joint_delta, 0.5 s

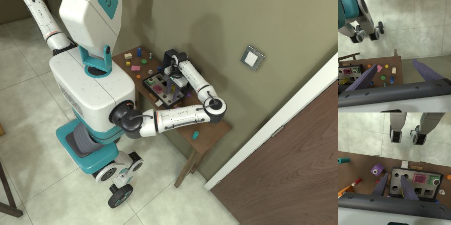R joints 103 37 -95 111 -79 88 -103, 406 -126 112, 0 1 -100, 6 100 1, 45. L joints 2 122 16 109 126 -94 25, 341 389 262, 0 0 -100, 0 100 0, 128. Torso joints 291. Base. Camera -204 -559 980, 48 33 -81, 71 -69 14

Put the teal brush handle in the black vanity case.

R497712498576478533363500 L500500500501499501501500 B500500500
